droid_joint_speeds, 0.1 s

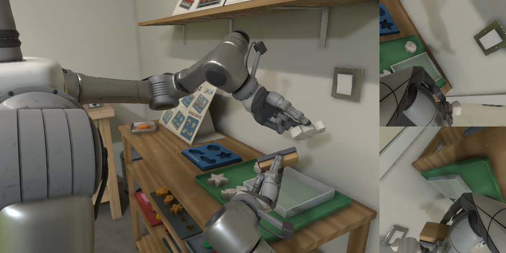R joints -9 7 4 128 -127 38 -30, 538 -175 189, 76 26 60, 50 34 -79, 19, tips 15 28 133, 17 77 136, 7 49 68, -11 46 61. L joints 76 20 -46 101 -138 89 -19, 609 -178 272, 36 -84 -40, -57 -54 62, 16, tips 15 -28 134, 17 -71 135, 7 -48 68, -11 -47 60. Torso joints 733. Base. Camera 55 -554 480, 51 80 -31, 83 -55 -4

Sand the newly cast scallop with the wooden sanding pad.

[0.00, 0.00, 0.00, 0.00, 0.00, 0.00, 0.00, 0.96, 0.000, 0.000, 0.000, 0.000, 0.000, 0.000, 0.000, 0.000, 0.000, 0.000, 0.000, 0.000, 0.00, 0.00, 0.00, 0.00, 0.00, 0.00, 0.00, 1.00, 0.000, 0.000, 0.000, 0.000, 0.000, 0.000, 0.000, 0.000, 0.000, 0.000, 0.000, 0.000, 0.000, 0.000, 0.000, 0.00]
